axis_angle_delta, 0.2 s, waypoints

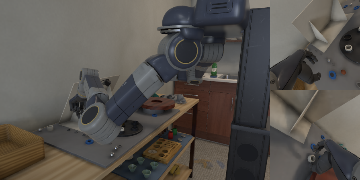R 603 -403 70, -3 -12 -99, 98 -17 -1, 42, tips 15 19 124, 24 75 126, 6 76 125, -10 40 66, -21 39 59. L 560 134 138, 0 0 -100, -94 34 0, 38, tips 15 -20 124, 24 -73 125, 6 -73 125, -10 -40 66, -21 -39 60. Base. Camera -110 762 455, 51 -84 -20, -85 -52 1

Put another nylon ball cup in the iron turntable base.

right position: 0.5 -1.7 -0.9; rotation: -0.97 -0.22 0.05 0.7; thumb: 0.0 0.0 0.0; index: 0.0 -0.1 0.0; middle: 0.0 0.0 0.0; ring: 0.0 0.0 0.0; little: 0.0 0.0 -0.1
left position: 0.0 0.0 0.0; thumb: 0.0 0.0 0.0; index: 0.0 0.1 0.0; middle: 0.0 0.0 0.0; ring: 0.0 0.0 0.0; little: 0.1 0.0 -0.1
base: 0.0 0.0 0.0
